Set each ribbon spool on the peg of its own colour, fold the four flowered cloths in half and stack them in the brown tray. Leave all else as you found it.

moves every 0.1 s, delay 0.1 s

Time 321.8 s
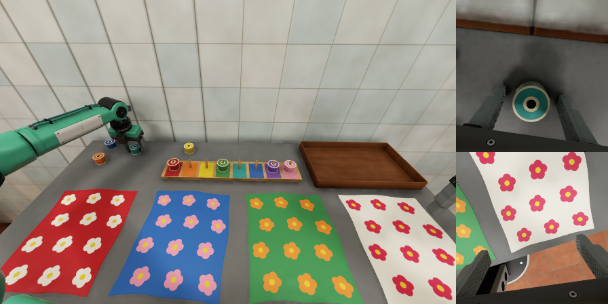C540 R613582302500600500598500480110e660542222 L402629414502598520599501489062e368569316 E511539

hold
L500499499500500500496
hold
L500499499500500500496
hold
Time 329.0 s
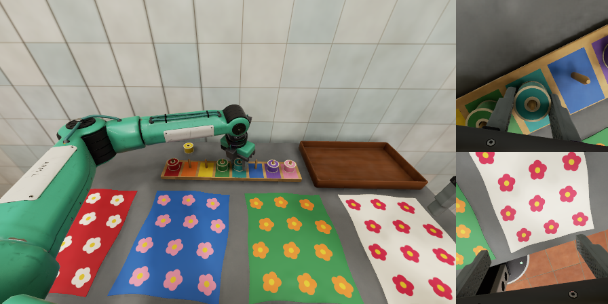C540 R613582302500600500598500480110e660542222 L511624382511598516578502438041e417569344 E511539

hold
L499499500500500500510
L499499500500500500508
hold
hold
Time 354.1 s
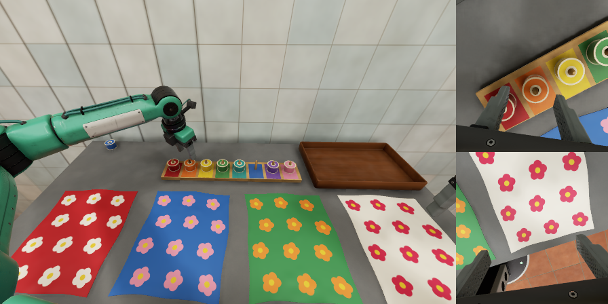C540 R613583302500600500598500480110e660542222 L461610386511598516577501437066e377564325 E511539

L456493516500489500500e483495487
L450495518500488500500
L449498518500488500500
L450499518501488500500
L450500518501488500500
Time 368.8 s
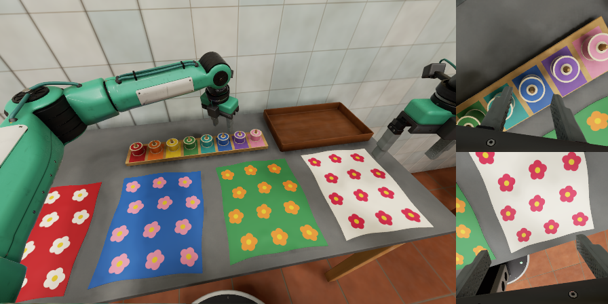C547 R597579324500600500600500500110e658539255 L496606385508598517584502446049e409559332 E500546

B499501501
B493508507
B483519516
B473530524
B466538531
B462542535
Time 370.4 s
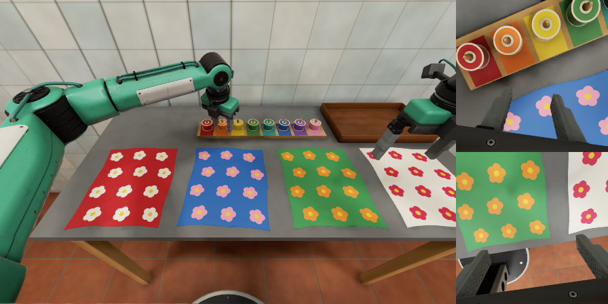C547 R597579324500600500600500500110e658539255 L496606385508598517584502446049e409559332 E500546

hold
hold
hold
hold
R498499499500501500460 L499499498500500500511
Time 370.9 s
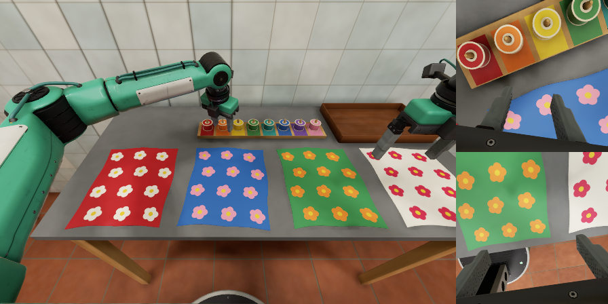C547 R597579324500600500600500500110e658539255 L497607385508598517584502446049e409559332 E500546

R494500499500503500460 L497500496500502500500
R490502500500507500462 L496501492500505501500
R484505501500512500500 L494502488499508501500
R479506502500515499500 L493502485499510501500
R476507503500516499500 L492503484499510501500
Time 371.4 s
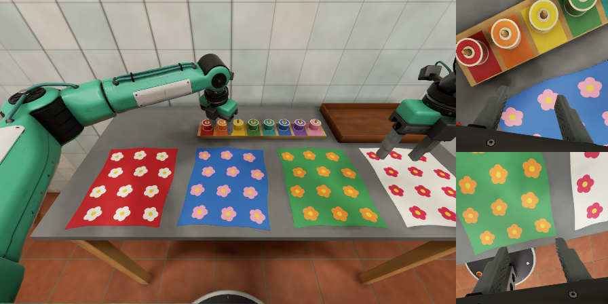C547 R592581325500600500599500486059e656536259 L495607382509598516579503439060e406559331 E500546

R476508503500517500500 L491503484499510502500
R476509502501517500500e490485517 L492503484498511502500
R476510502501516500500e489484518 L492502484498511502500
R475509503500516500500e488485521 L491502483499511502500
R475510504500517501500e486486522 L491503483499511502500
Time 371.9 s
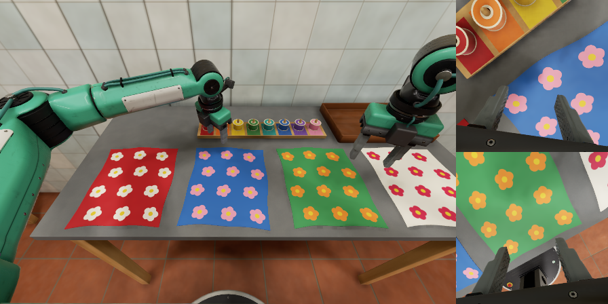C547 R579586327501600500590500457059e651528269 L491609373508599512565504424060e400560329 E500546

R475510504500517501500 L492504484499511501500
R475511504500516500500 L492503484499510501500
R474511504500516500500 L492502483498510502500
R474511504501517500500 L492503484498511502500
R474512504501517500500 L492503484499511502500
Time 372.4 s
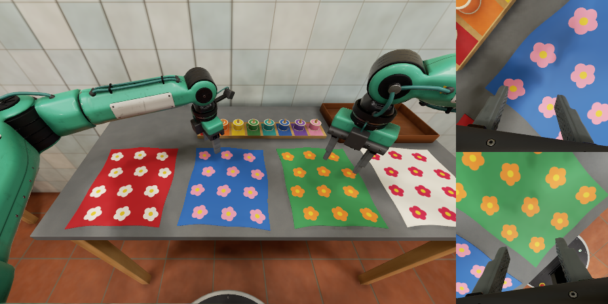C547 R565593329500600500571499429059e643522281 L487612364507599508547504412060e396561327 E500546

R473512505501517500500e478489526 L491503483499511502500
R473512505500516500500e476489526 L491503483499511502500
R473513505500516500500e476491526 L492503484498511501500
R473514506501517501500e475494526 L492503484498510501500
R473515507501517501500 L492503484499510502500
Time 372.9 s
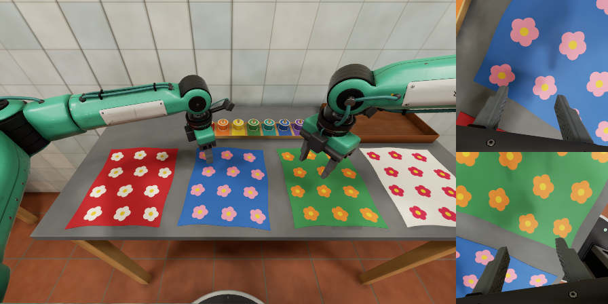C547 R552600332501600499548499412059e630517295 L483614357505600505530503405060e391562324 E500546

R473516506500516500500 L492503483499511502500
R472516506500516500500 L492503483499511502500
R471516507501516500500 L492503484499511502500
R471516507501516500500e469498523 L492503484499511502500
R472517507501517500500 L492502484498510502500e495498497
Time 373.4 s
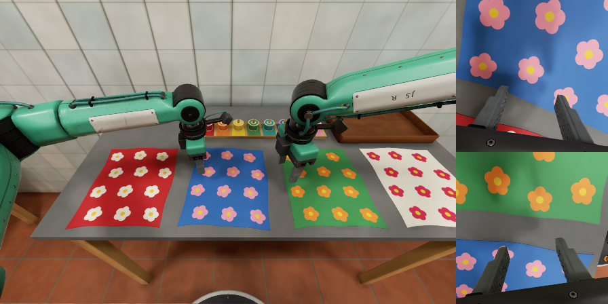C547 R537610336501600499519499402059e615516308 L479616349502600502510502401060e387563322 E500546

R473517507501516500500 L492502485498510501500
R477515506501513501500 L494502487499509501500
R483510505500510501500 L496502490499506501500
R491505501 L498500494500503501500
hold
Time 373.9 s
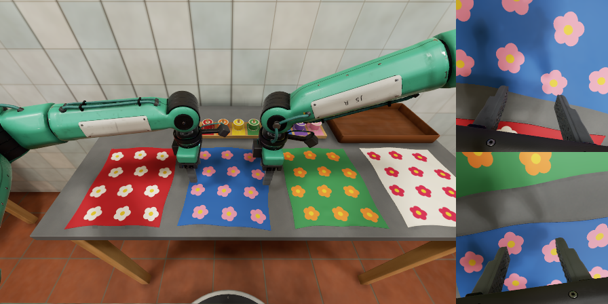C547 R526617340500600499495499400059e604517316 L476617342500600500495500400060e385562321 E500546

R500499499501500500500
hold
hold
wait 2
R501498499 L501499499
hold
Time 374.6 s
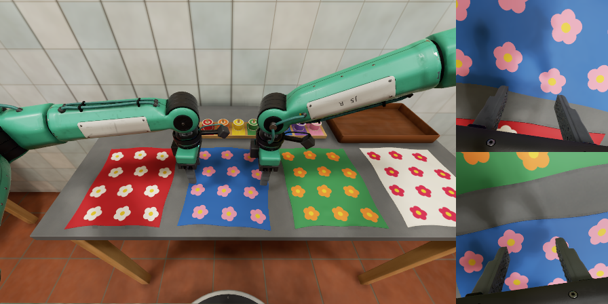C547 R525617340500600500495500400059e603517316 L475617342500600500495500400060e385562321 E500546

hold
hold
R500503499 L500503499
R500506499 L500507499
R499511499 L501511499
R499514499 L501513500
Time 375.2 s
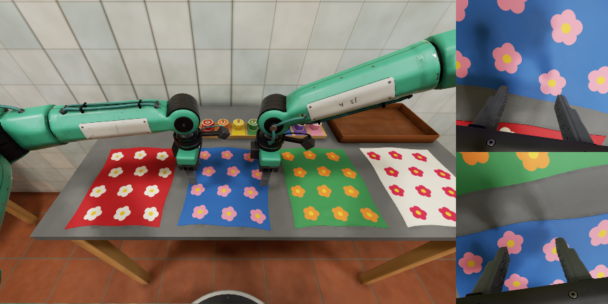C547 R525619340500600500495500400059e603518317 L476620342500600500495500400060e385563321 E500546

R499515499 L500514500
R499514499 L500514500
R499512499 L500511499
R499509499 L500508499
Re502508503 L500504499
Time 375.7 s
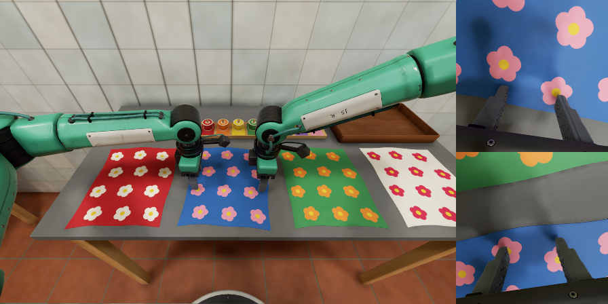C547 R525627340500600500495500400059e601522319 L476627343500600500495500400060e385567321 E500546

hold
L501499499
hold
R500500499
R500503499 L500501499
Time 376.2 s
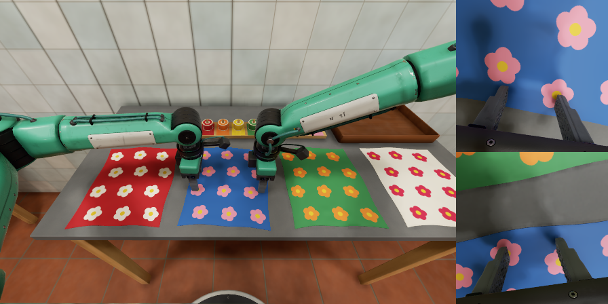C547 R525627340500600500495500400059e602523320 L476627343500600500495500400060e385567321 E500546

R500506499 L500504499
R500506499 L500505499
R501504499 L500503499
hold
R501503499
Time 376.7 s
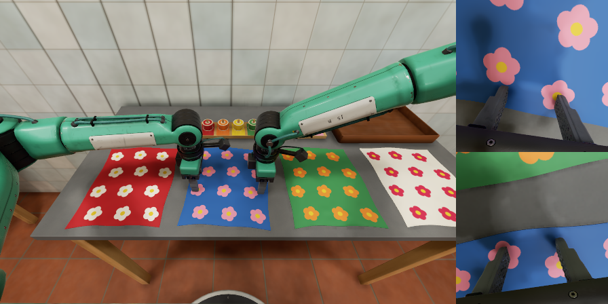C547 R525629340500600500495500400059e601524321 L476628343500600500495500400060e385568321 E500546

hold
hold
R501503499500500500493 L500502499500500500493
R501502499500500500490 L500502499500500500490
R501502499500500500490 L500502500500500500492
hold
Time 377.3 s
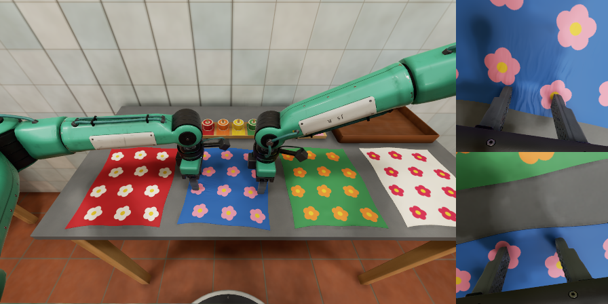C547 R525629340500600500495500400058e601525321 L476628343500600500495500400046e386568321 E500546

R501502499500500500490
R500502499500500500496
hold
R501502499500500500492 L500502499500500500493
hold
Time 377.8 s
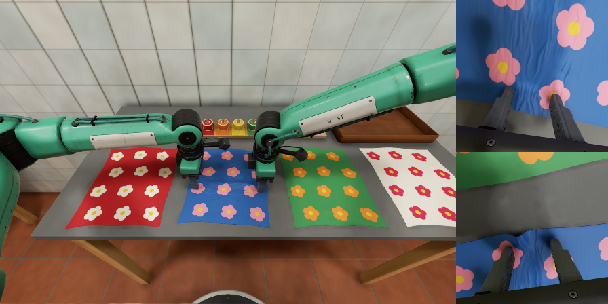C547 R525629340500600500495500400039e602525321 L476628343500600500495500400040e386568321 E500546

R501502500500500500493 L500502499500500500492
hold
hold
R501502499501500500493 L500502499500500500494
hold
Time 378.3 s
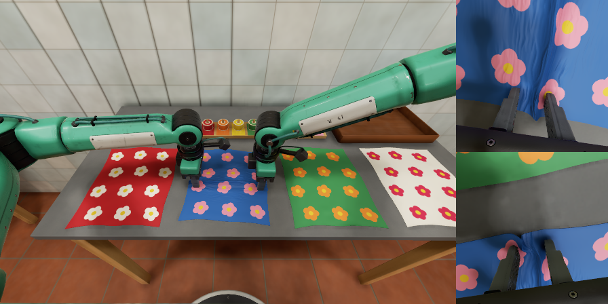C547 R525629340500600500495500400026e602525321 L476628343500600500495500400027e386568321 E500546

hold
hold
R501502500500500500494 L500502499500500500493
hold
hold
hold
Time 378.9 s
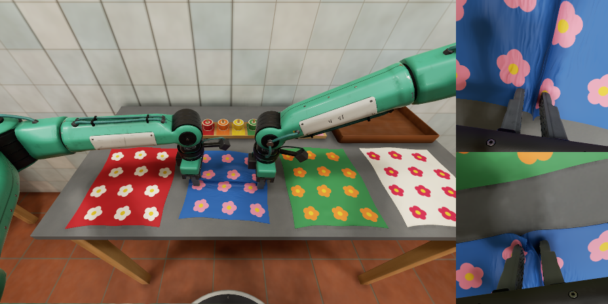C547 R525629340500600500495500400020e602525321 L476628343500600500495500400020e386568321 E500546

R501502500500500500493 L500502499500500500494
hold
hold
hold
R501502501501500500493 L500502499499500500493
R501502501501500500493 L500502499499500500493
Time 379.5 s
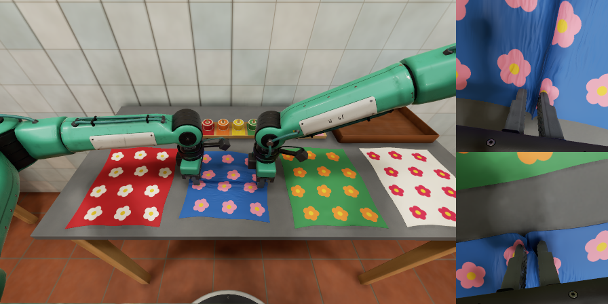C547 R524629340500600499495499400006e602525321 L476628343500600500495500400007e386568321 E500546

R501502500500500500495
R501502500
hold
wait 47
R501498500 L500498501
R501494500 L500493501
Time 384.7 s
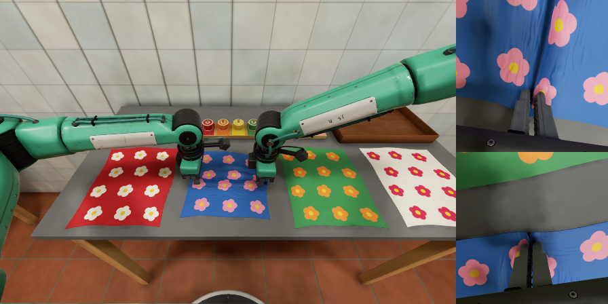C547 R524628340499600499495499400003e602525321 L476628343500600499495499400006e386568321 E500546

R501487499 L500487500501500500495
R500480498 L500480498
R500475499 L500475498e500484501
R500472499 L500471499e500482501
R500470500e503485491 L500471500
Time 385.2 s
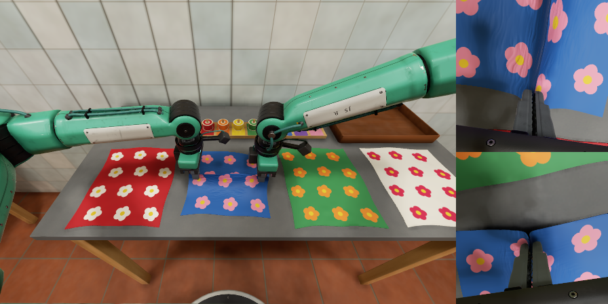C547 R525620340500600500495500400003e604520317 L476619343500600500495500400002e385562321 E500546

R500470499 L500470500
R500470499 L500470500
R500471499 L500471499
R500472500 L501472499
R500473500 L500473499
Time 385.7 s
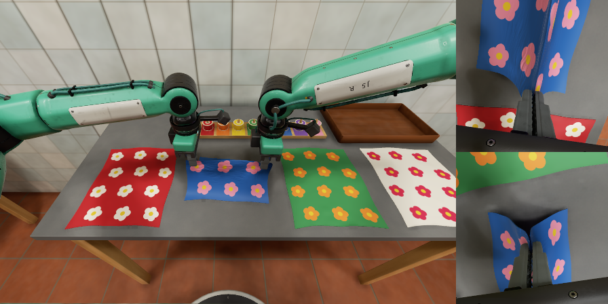C547 R525604339500600500495500400003e607513311 L476604343500600500495500400002e385554321 E500546

R500475499 L500475499
R500476499e500490493 L500476499
R500478499 L500477500
R500478499 L500478500
R500479499 L500479500
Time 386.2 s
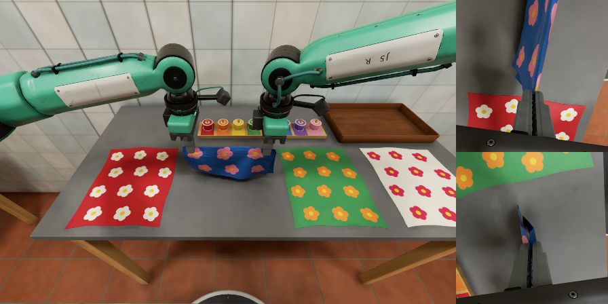C547 R525591340500600500495500400003e608508307 L476591343500600500495500400002e386548321 E500546

R500479499 L500480499
R500481499 L500481499
R500482499 L500482499
R500484500 L500484499e501489499
R500487499 L500487499e501490499
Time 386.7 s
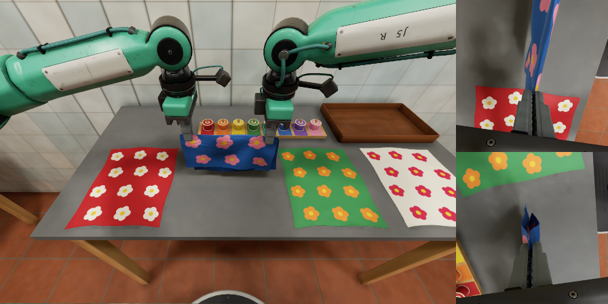C547 R525580340500600500495500400003e609505305 L476580343500600500495500400002e387543320 E500546

R500492498 L500492499e501496500
L500497499
hold
hold
hold
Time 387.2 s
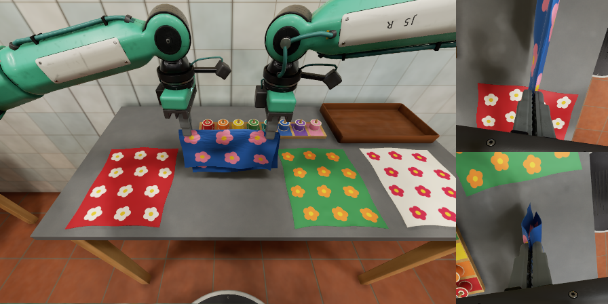C547 R525579339500600500495500400003e609504304 L476578343500600500495500400002e387542320 E500546

hold
hold
hold
hold
hold
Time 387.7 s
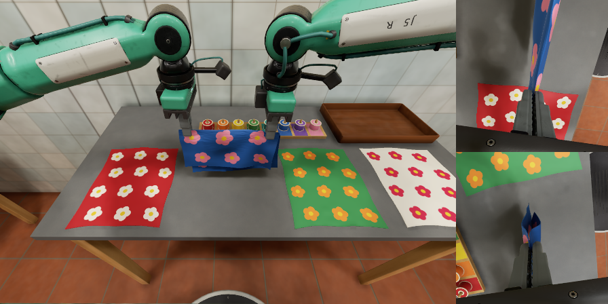C547 R525579339500600500495500400003e609504304 L476578343500600500495500400002e387542320 E500546

hold
hold
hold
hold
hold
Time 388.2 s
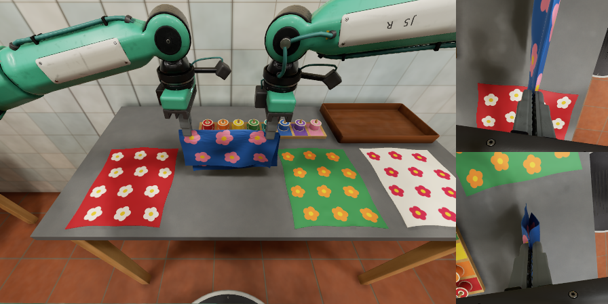C547 R525579339500600500495500400003e609504304 L476578343500600500495500400002e387542320 E500546

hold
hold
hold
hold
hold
